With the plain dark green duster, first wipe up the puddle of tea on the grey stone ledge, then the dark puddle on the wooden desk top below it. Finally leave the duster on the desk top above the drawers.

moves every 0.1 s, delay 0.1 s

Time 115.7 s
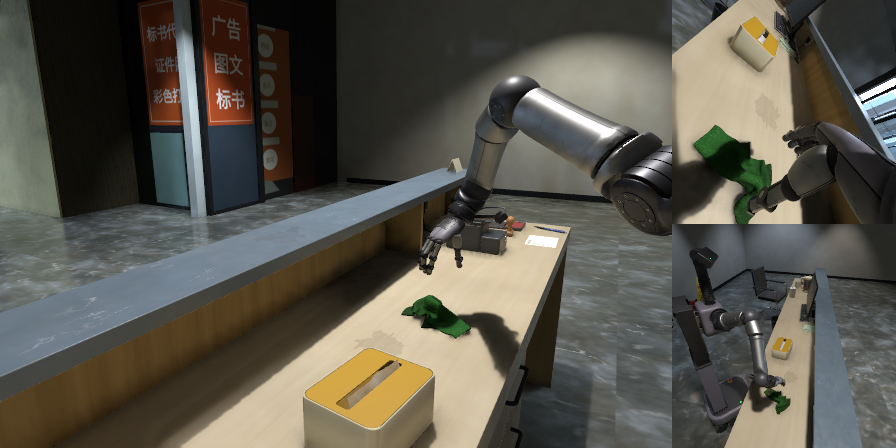C513 R563585502500600500410500457079t513494604i518585605m503585605r490586602e580495459

R511476492
R509482494
R505488496
hold
hold
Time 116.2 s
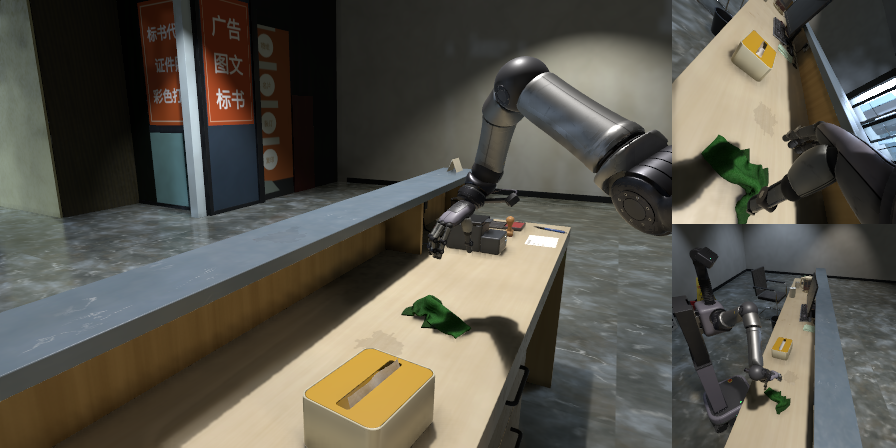C513 R567576499500600500410500456079t513494604i518585605m503585605r490586602e580488454

hold
hold
hold
hold
hold
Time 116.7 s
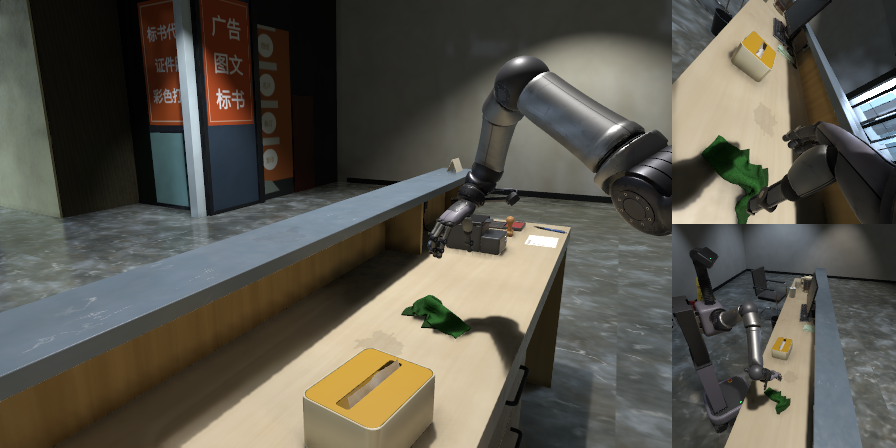C513 R567576499500600500410500456079t513494604i518585605m503585605r490586602e580487454

hold
hold
hold
hold
hold
